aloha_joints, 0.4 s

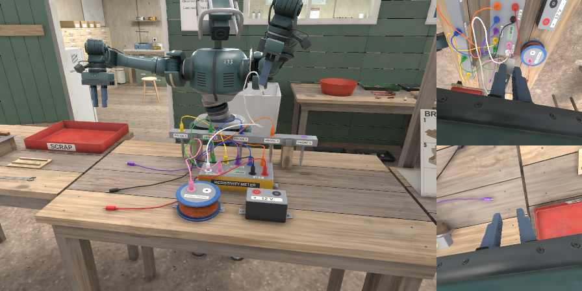R joints 122 69 -107 95 -82 93 26, 471 -400 255, 17 0 -99, 0 -100 -1, 26. L joints 114 15 -88 22 -72 114 100, 594 220 384, -3 -27 -96, 100 -7 -1, 12. Torso joints 417. Base. Camera 1453 213 539, -91 -14 -40, -15 99 0
[1.995, 0.263, -1.528, 0.379, -1.262, 1.984, 1.751, 0.11, 2.122, 1.204, -1.864, 1.662, -1.429, 1.619, 0.446, 0.24, 0.417, 0.000, 0.000, 0.000]

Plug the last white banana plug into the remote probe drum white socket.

[2.011, 0.182, -1.633, 0.201, -1.191, 1.991, 1.678, 0.00, 2.119, 1.207, -1.865, 1.662, -1.430, 1.615, 0.445, 0.24, 0.418, 0.000, 0.000, 0.000]
